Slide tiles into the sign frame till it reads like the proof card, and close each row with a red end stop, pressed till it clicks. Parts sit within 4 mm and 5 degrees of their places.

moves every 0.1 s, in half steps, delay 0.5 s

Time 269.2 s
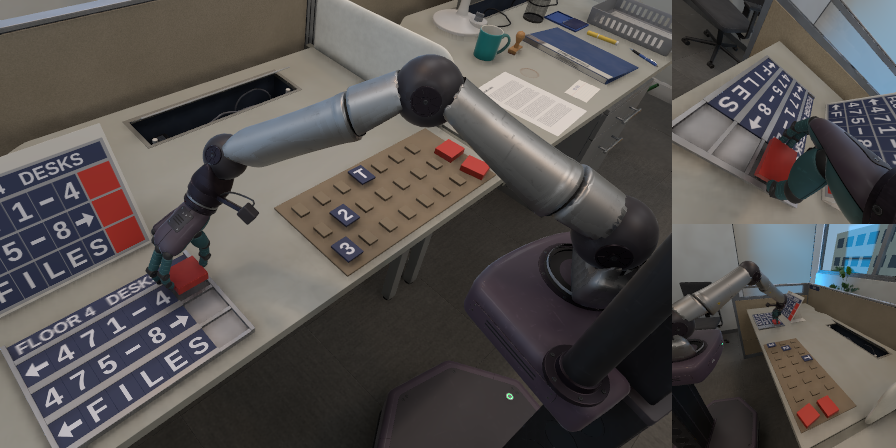C546 R448687392500600500426500433057t515510624i523582625m506582625r490543556l478542551e542590403

R496498499
R498498501497500503500
R503500501494500508500
R504502501492500509500
R504504501494500508500e505502515
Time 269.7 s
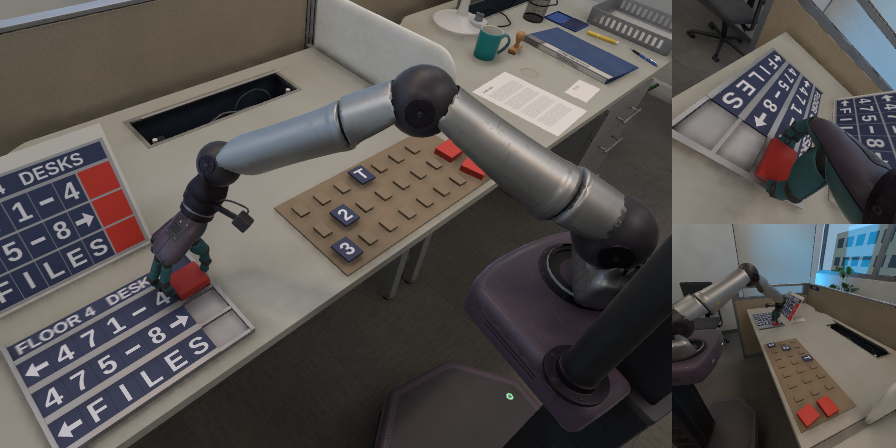C546 R449690391505600504426507433057t515510624i523582625m506582625r490543556l478542551e540592400

R504504501496500506500
R504504499
hold
hold
hold
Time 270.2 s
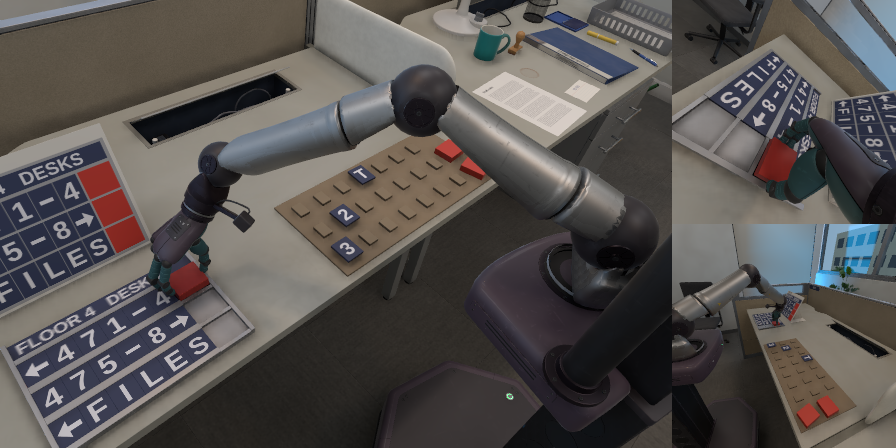C546 R448691392502600502426503433057t515510624i523582625m507582625r490543556l478542551e540593402

R502498499t501518499i500492500m499492499
Rt500506500i500497500m500497500
Rt500499500i500501500m500501500
Rt500497500i500503500m500503500
Rt500496500i500505500m500505500
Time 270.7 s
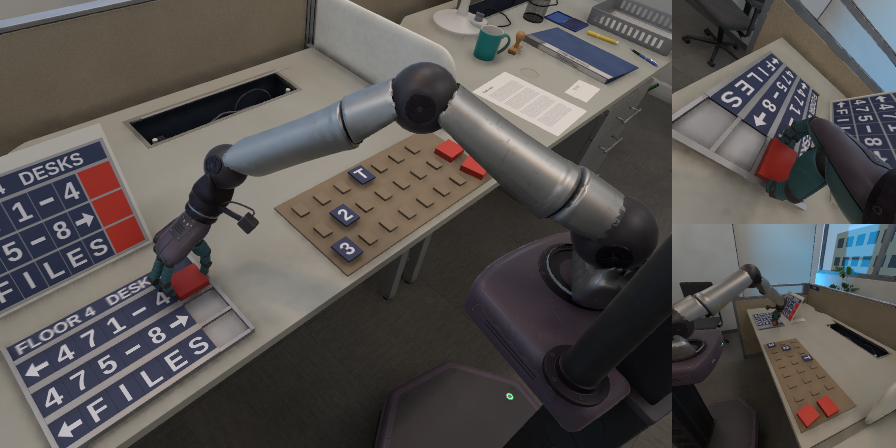C546 R448692392500600500426500433057t515510624i523582625m507582625r490543556l478542551e541593403

Rt500496500i500506500m500506500r500499502l500498504
Rt500498500i500504500m500504500r500498506l500499503
Rr500499504l501498506
R504496499r500499503l500499503
R504492499t500501500r500500502l500500503
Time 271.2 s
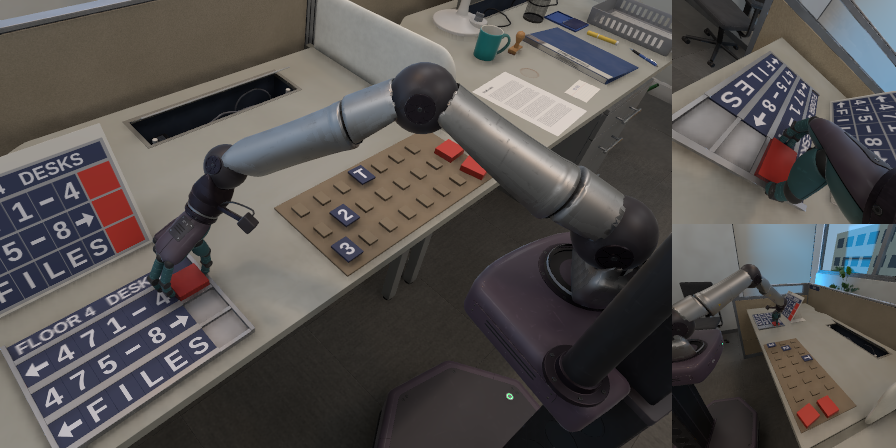C546 R448692392500600500426500433062t515507624i524584625m506584625r490543556l478542551e541593403

R502486499l500500502
R503480501r500500502
R507476502r500500502l501500502
R518478511r500500502
R532484521r500500502
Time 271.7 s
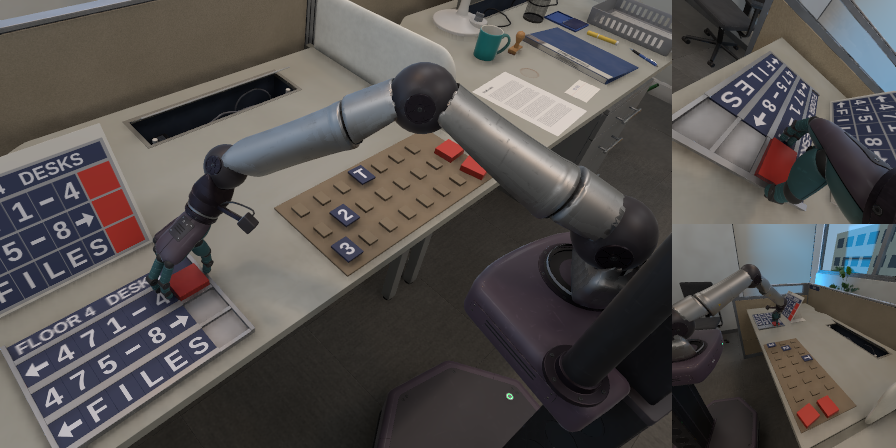C546 R448692392500600500426500433070t515504625i524589625m506589625r490541561l478539556e541593404

R542490530l500499501
R546496531500498500500r500499501
R538500525
R524502515
R513502506
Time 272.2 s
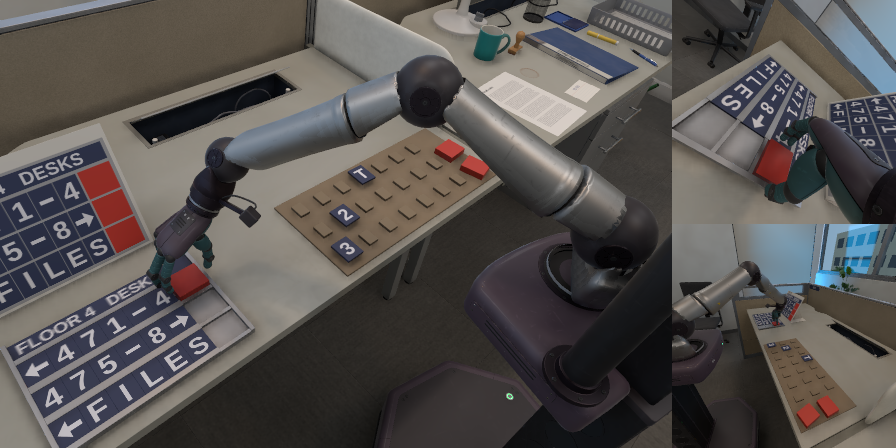C546 R450688392500600500426500433069t515505625i524589625m506589625r490541564l479540559e542590404

hold
hold
hold
R503504503
R505510503
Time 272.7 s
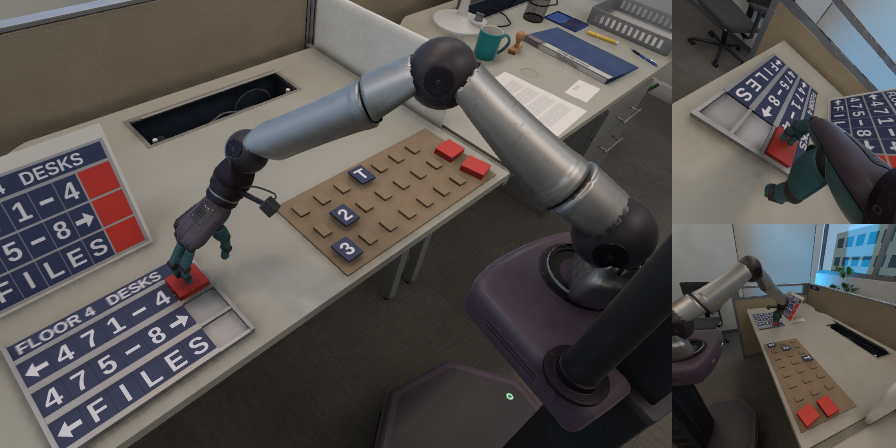C546 R457688398500600500426500432069t515505625i524589625m506589625r490540566l478539560e547586409

R505518503
R504520501
R504522501
R504526501
R504526501
hold
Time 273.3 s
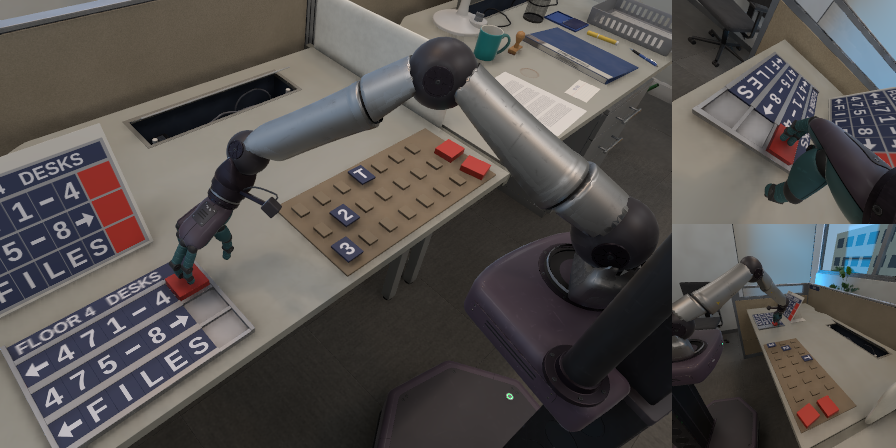C546 R457689398500600500426500432069t515505625i524589625m506589625r490540566l478539560e547586409

hold
R506494500504502494500i499501500m499502502e495488479
R509468503
R522454514
R541450528
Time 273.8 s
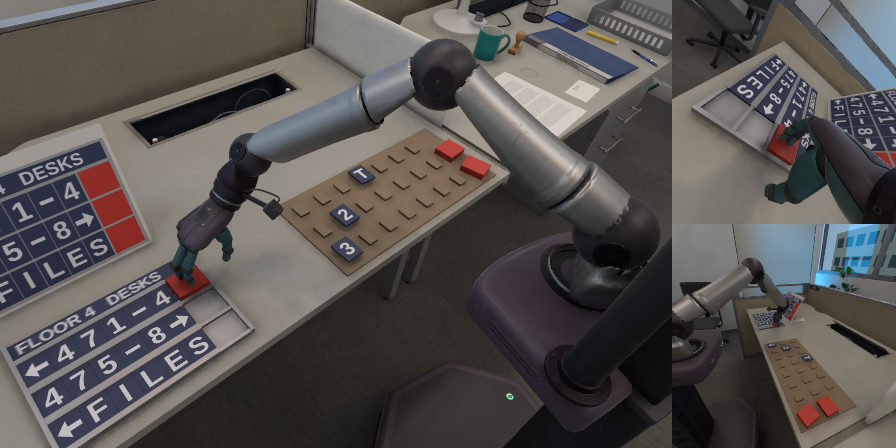C546 R457690398498600498427497432068t515505625i524588625m507588624r490540566l478539560e547588411

R567460549m500499499
R585474566500498500500
R600484578
R608492584e565464548
R611496585
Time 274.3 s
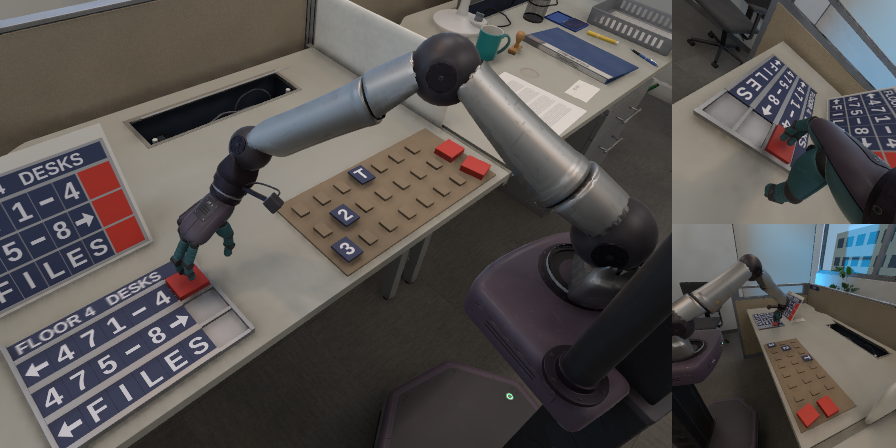C546 R458686400500600499426499433069t515505625i523589625m506590626r490540566l478539560e548585409

R611498585
R611498587500498500500
R611500587
R611498587
R611500587499498498500e559486533
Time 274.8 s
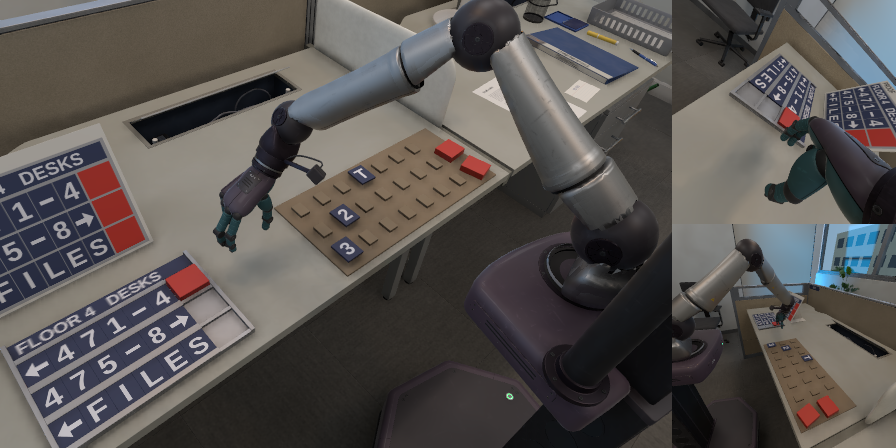C546 R477681415499600500427499432069t515505625i523589625m506589625r490540566l478539560e560575418

R611498587e558488527
R611500587499498498500
R611500585
R611500587500498500500
R611498587
